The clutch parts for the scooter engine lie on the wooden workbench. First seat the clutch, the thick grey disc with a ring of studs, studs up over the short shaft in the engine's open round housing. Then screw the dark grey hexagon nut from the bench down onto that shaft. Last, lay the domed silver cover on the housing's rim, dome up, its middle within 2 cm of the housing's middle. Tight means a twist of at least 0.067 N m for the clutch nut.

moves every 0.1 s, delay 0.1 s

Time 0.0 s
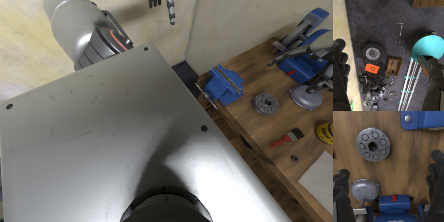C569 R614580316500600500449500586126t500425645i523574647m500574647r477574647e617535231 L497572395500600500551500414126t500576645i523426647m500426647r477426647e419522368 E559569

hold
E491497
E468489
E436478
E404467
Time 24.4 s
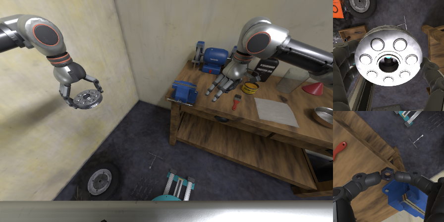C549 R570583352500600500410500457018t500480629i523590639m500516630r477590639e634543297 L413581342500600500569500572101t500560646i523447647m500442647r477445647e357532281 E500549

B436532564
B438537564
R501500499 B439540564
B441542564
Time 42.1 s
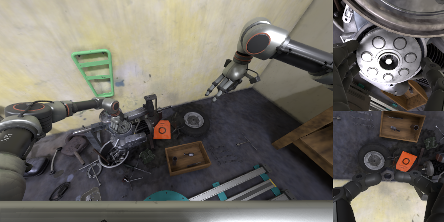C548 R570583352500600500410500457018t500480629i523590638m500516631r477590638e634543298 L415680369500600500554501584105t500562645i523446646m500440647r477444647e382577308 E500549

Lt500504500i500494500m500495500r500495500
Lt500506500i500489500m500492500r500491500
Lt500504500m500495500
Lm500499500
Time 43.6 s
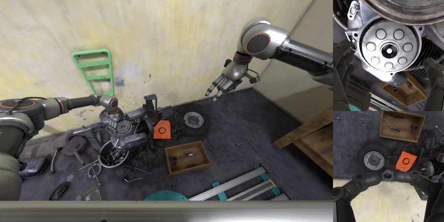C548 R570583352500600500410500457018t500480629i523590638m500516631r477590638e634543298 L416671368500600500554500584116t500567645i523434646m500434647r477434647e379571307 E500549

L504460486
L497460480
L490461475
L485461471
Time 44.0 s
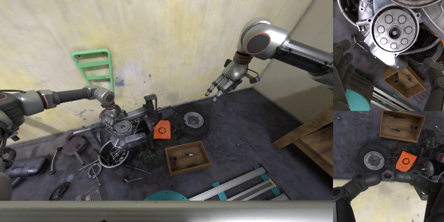C548 R570583352500600500410500457018t500480629i523590638m500516631r477590638e634543298 L417654362500600501554499584116t500567645i523434646m500434647r477434647e371561302 E500549

L483461470e473477471
L483461469
L482461469
L482461469
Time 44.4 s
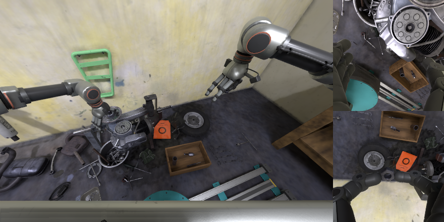C548 R570583352500600500410500457018t500480629i523590638m500516631r477590638e634543298 L411638351500600501554499584116t500567645i523434646m500434647r477434647e359551289 E500549

L482462469
L482462469
L483462469
L483463471
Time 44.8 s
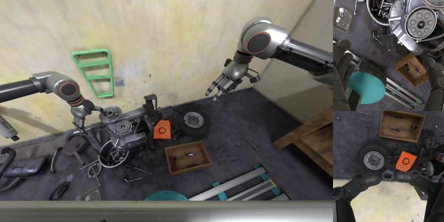C548 R570583352500600500410500457018t500480629i523590638m500516631r477590638e634543298 L403619335500600501554499584116t500567645i523434646m500434647r477434647e349547272 E500549

L484466474
L488475480
L493484487
L496492494
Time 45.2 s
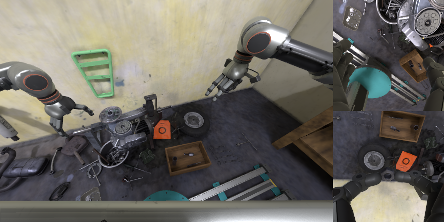C548 R570583352500600500410500457018t500480629i523590638m500516631r477590638e634543298 L397606325500600501554499584116t500567645i523434646m500434647r477434647e345547258 E500549

hold
L500500500
hold
hold
B498506506
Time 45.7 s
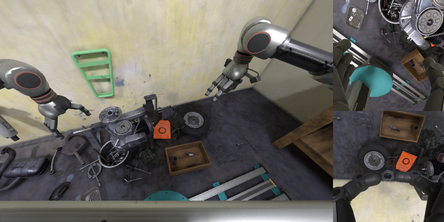C548 R570583352500600500410500457018t500480629i523590638m500516631r477590638e634543298 L395603322500600500554500584116t500567645i523434646m500434647r477434647e344547257 E500549

B495516516
B492527527
B489537538
B487546546
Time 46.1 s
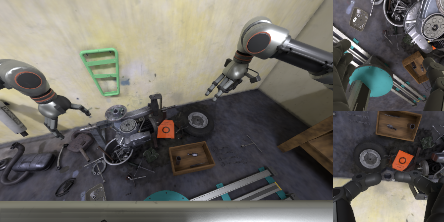C548 R570583352500600500410500457018t500480629i523590638m500516631r477590638e633543298 L395603322500600500554500584116t500567645i523434646m500434647r477434647e344547257 E500549

B487554553
B488560558
B490563560
B493563560
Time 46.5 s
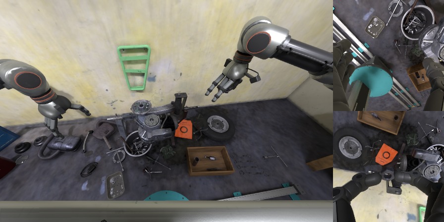C548 R570583352500600500410500457018t500480629i523590638m500516631r477590638e633543298 L395603322500600500554500584116t500567645i523434646m500434647r477434647e344547257 E500549

B496561559
B498557555
B501550548
B503542540
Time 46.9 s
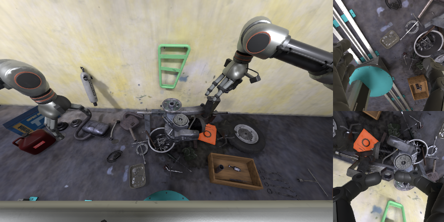C548 R570583352500600500410500457018t500480629i523590638m500516631r477590638e634543298 L395603322500600500554500584116t500567645i523434646m500434647r477434647e344547257 E500549

B503532531
B503520521
B502508510
hold
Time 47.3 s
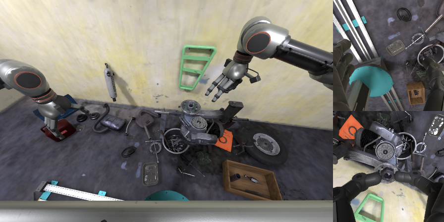C548 R570583352501600500410501457018t500480629i523590638m500516631r477590638e634543298 L396603322501600500554500584116t500567645i523434646m500434647r477434647e345547257 E500549

hold
hold
hold
hold
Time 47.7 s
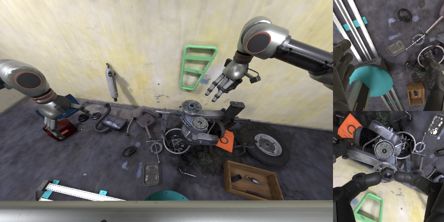C548 R570583352500600500410500457018t500480629i523590638m500516631r477590638e633543298 L395603322500600500554500584116t500567645i523434646m500434647r477434647e344547257 E500549

hold
R500507502m500496498
R500515505
R500527509500501500500
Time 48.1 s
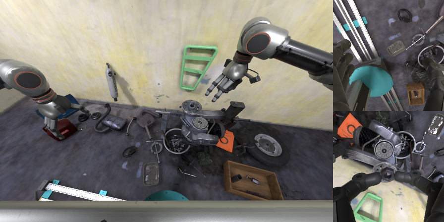C548 R570583353500600500410500457018t500480629i523590638m500516630r477590638e634544298 L395603322500600500554500584116t500567645i523434646m500434647r477434647e344547257 E500549

R500538511
R500545513500501500500
R500548515
R500548515501501500500t500503499i500498501m500495497r500498501e495518505
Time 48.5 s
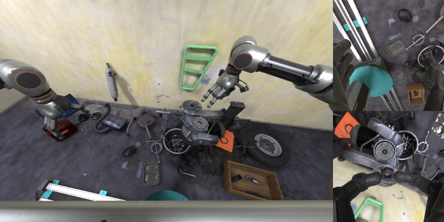C548 R570599357500600500409500459018t500480629i523590638m500516630r477590638e632551300 L395603322500600500554500584116t500567645i523434646m500434647r477434647e344547257 E500549

R500548515501502500500i500496503m500494497r500497502 Le500500500
R500547515i500496503r500496503
R500548515t500504499i500495503m500493497r500495503
R500550514501501500500i500493504r500494503
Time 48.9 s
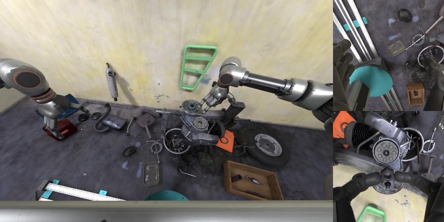C548 R570618363500600499408500460018t500480629i523588640m500515630r477588639e629559302 L395602322500600500554500584116t500567645i523434646m500434647r477434647e344547257 E500549

R499549515501502500500i500494503r500493504
R499548515i500494503r500494503
R499546514501501501500
R499543512
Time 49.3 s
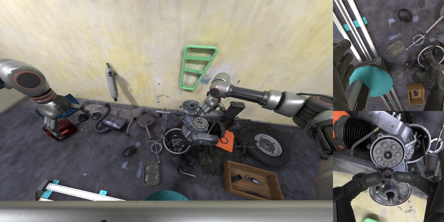C548 R570640370500600499407500462017t500481629i523581643m500515630r477582643e624569306 L395603322500600500554500584116t500567645i523434646m500434647r477434647e344547257 E500549

R499540511
R498535509
R498529506
R498521504
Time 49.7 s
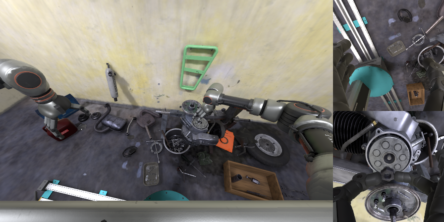C548 R569660375500600500407499463017t500481629i523579645m500515630r477579644e617578308 L395603322500600500554500584116t500567645i523434646m500434647r477434647e344547257 E500549

R498513503
R500506501t500502499i500501500m500495498r500501500
Ri500505498m500496498r500505498
Ri500508496r500507496
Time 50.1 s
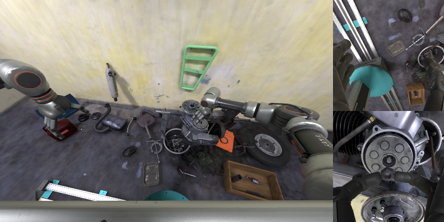C548 R569667377500600500407500463017t500481629i523579645m500515630r477579644e614582308 L395603322500600500554500584116t500567645i523434646m500434647r477434647e344547257 E500549

Ri500508495r500508496
R500500501i500506496r500507496
R499503501
R498508501i500503498
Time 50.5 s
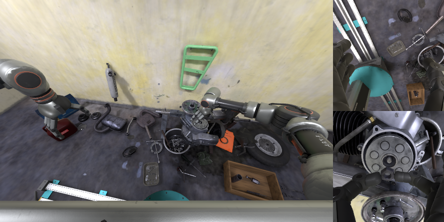C548 R569667377500600500407500463017t500480629i523587640m500515630r477588640e614582308 L395603322500600500554500584116t500567645i523434646m500434647r477434647e344547257 E500549

R498513502
R498517503500500499500e490505504
R498518504
R498518504
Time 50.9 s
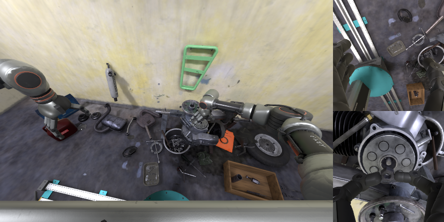C548 R568672378500600500407500463017t500480629i523590639m500515630r477590639e611584309 L395603322500600500554500584116t500567645i523434646m500434647r477434647e344547257 E500549

R499515502
R498510501
R499504501
hold
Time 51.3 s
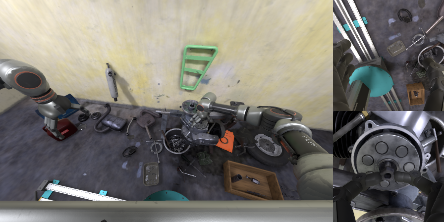C548 R567678379500600500407500463017t500480629i523590638m500515630r477590639e607587310 L395603322500600500554500584116t500567645i523434646m500434647r477434647e344547257 E500549

hold
R500500500
hold
R500501500
R500502500
R500502499
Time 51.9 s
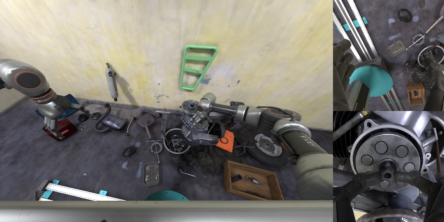C548 R567679379500600500407500463017t500480629i523590638m500515630r477590639e607588310 L395603322500600500554500584116t500567645i523434646m500434647r477434647e344547257 E500549

R500502499
R500503500
R500503500
R500502500
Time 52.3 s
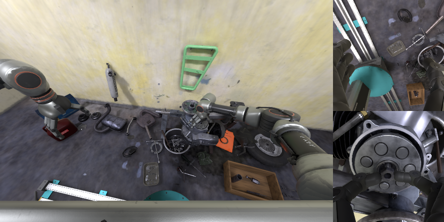C548 R567680379500600500407500463017t500480629i523590638m500515630r477590639e607588310 L395603322500600500554500584116t500567645i523434646m500434647r477434647e344547257 E500549

R500502500
R500503500
R500503500
R500503500
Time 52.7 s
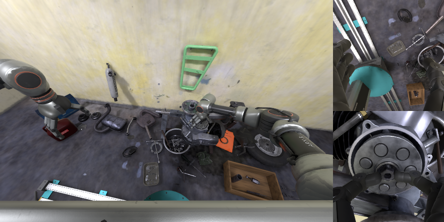C548 R568681379500600500407500463017t500480629i523590638m500516630r477590639e606589310 L395603322500600500554500584116t500567645i523434646m500434647r477434647e344547257 E500549

R500504500
R500500500i500499501m500495498r500499501
R500500500i500497502r500497502
Rt500503499i500496503r500496502
Ri500496502r500497501
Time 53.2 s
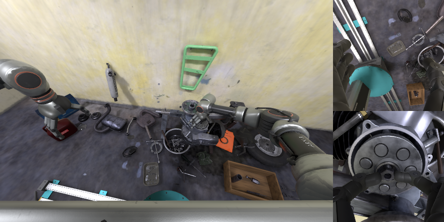C548 R568681379500600500407501463018t500480629i523590639m500516630r477589639e606589310 L395603322500600500554500584116t500567645i523434646m500434647r477434647e344547257 E500549

Rr500498501
hold
Rt500502500m500496499
Rt500501500m500499500
Rt500499500i500501500m500501500
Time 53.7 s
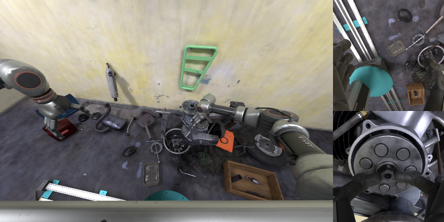C548 R568681379500600500407500463018t500480629i523585641m500516630r477585641e606589310 L395603322500600500554500584116t500567645i523434646m500434647r477434647e344547257 E500549

Rt500498500
Rt500498500m500502500
Rt500497500m500503500
hold
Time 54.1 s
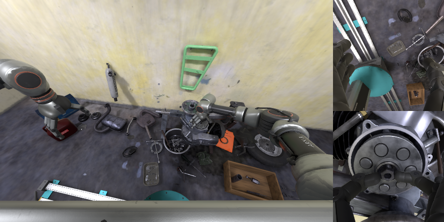C548 R568681379500600500407500463021t500479629i523586641m500517630r477585641e606589310 L395603322500600500554500584116t500567645i523434646m500434647r477434647e344547257 E500549

hold
Rt500498500
Rm500501500
Rt500499500
Rt500501500
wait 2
R500497500
R500494500
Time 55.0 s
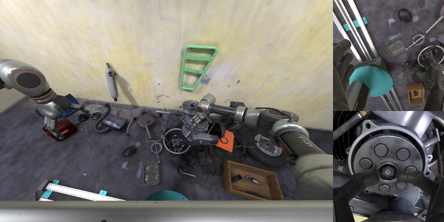C548 R568681379500600500407500463024t500477628i523586641m500519630r477585641e606589310 L395603322500600500554500584116t500567645i523434646m500434647r477434647e344547257 E500549

R501490500501499501500i500507496m500501500r500507495
R502488500502498502500t500497501i500511492m500504501r500512492
R504490502504496504500t500492501i500512492m500509501r500512492
R505493503507493506500t500487503i500510492m500514504r500510492
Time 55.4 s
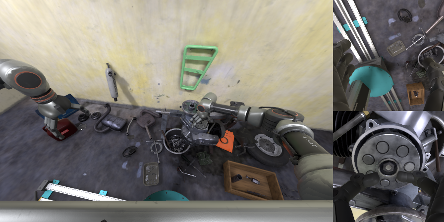C548 R568678379499600501408500462025t500477628i523590639m500520630r477588639e609587309 L395603322500600500554500584116t500567645i523434646m500434647r477434647e344547257 E500549

R506496503509491507500t500485508m500517511r500507495
R507498503510489508500t500485513i500504497m500515513
R507498503511489508500i500502498r500503498
R507498503512490508500
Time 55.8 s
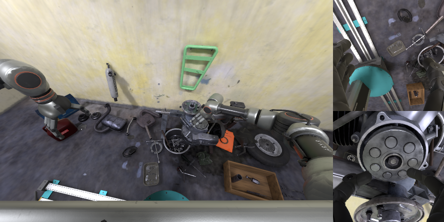C548 R570675380490599512413497451053t500465634i523601631m500536638r477601630e618586304 L395603322500600500554500584116t500567645i523434646m500434647r477434647e344547257 E500549

R507498503512490507500
R507498503513490506500i500501499
R507500503512491506500
R506502503511492505500t500501499
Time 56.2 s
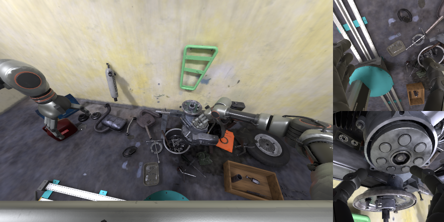C548 R573674382475593528423499436069t500455644i523602629m500542644r477603629e626587296 L395603322500600500554500584116t500567645i523434646m500434647r477434647e344547257 E500549

R504504502508494504500
R502506501505496503500
R502506501
R501505500
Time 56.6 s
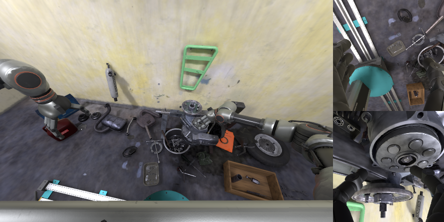C548 R575675383466587536430503429068t500456643i523602629m500542644r477603629e629589292 L395603322500600500554500584116t500567645i523434646m500434647r477434647e344547257 E500549

hold
hold
hold
R499505500
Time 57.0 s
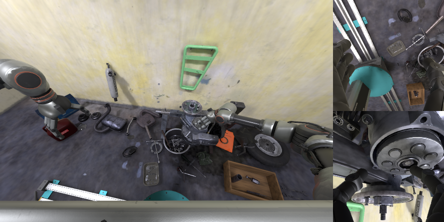C548 R575677383466587537430503429068t500456643i523602629m500542644r477603629e629589292 L395603322500600500554500584116t500567645i523434646m500434647r477434647e344547257 E500549

R499510499501502499500
R500508498501511499500
R502506495500521499500
R501506495500526500500
